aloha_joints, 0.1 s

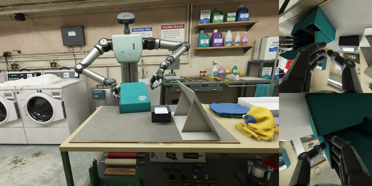R joints 37 45 -103 113 49 -34 -34, 506 -67 933, 84 39 -37, -32 92 24, 0, tips 0 -8 144, 23 7 146, 0 7 147, -23 7 147. L joints 63 77 -98 127 -13 -18 -9, 488 194 998, 55 -51 -66, 60 79 -11, 3, tips 0 13 145, 23 -7 147, 0 -8 147, -23 -7 147. Torso joints 855. Base. Camera 1586 33 1222, -97 4 -24, 6 100 -4
[1.102, 1.342, -1.713, 2.223, -0.221, -0.313, -0.162, 0.03, 0.000, 0.013, 0.145, 0.023, -0.007, 0.147, 0.000, -0.008, 0.147, -0.023, -0.007, 0.147, 0.648, 0.783, -1.800, 1.978, 0.857, -0.591, -0.594, 0.00, 0.000, -0.008, 0.144, 0.023, 0.007, 0.146, 0.000, 0.007, 0.147, -0.023, 0.007, 0.147, 0.855, 0.000, 0.000, 0.000]

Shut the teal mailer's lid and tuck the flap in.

[1.351, 1.161, -1.688, 2.056, -0.657, -0.123, -0.055, 0.00, 0.000, 0.009, 0.145, 0.023, -0.004, 0.147, 0.000, -0.004, 0.147, -0.023, -0.004, 0.147, 0.651, 0.786, -1.800, 1.983, 0.852, -0.591, -0.589, 0.00, 0.000, 0.008, 0.136, 0.023, -0.005, 0.140, 0.000, -0.007, 0.140, -0.023, -0.008, 0.140, 0.853, 0.000, 0.000, 0.000]
